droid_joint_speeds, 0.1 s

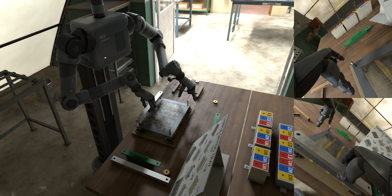R joints -5 21 -72 117 -31 -75 62, 304 47 102, 1 1 -100, 97 23 1, 22, tips 17 27 123, 25 65 125, 6 65 125, -14 65 121. L joints -8 59 -39 120 -1 -60 79, 440 285 93, 0 0 -100, -96 -29 0, 63, tips 17 9 123, 28 -97 126, 6 -44 75, -13 -41 66. Torso joints 818. Base. Camera 991 -745 893, -54 62 -57, 78 63 -6

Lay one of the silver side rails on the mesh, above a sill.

[-0.02, 0.03, -0.01, 0.00, -0.02, 0.03, 0.02, 0.92, 0.000, 0.000, 0.000, 0.000, 0.000, 0.000, 0.000, 0.000, 0.000, 0.000, 0.000, 0.000, 0.00, 0.00, 0.00, 0.00, 0.00, 0.00, 0.00, 0.35, 0.000, 0.000, 0.000, 0.000, 0.000, 0.000, 0.000, 0.000, 0.000, 0.000, 0.000, 0.000, 0.000, 0.000, 0.000, 0.00]
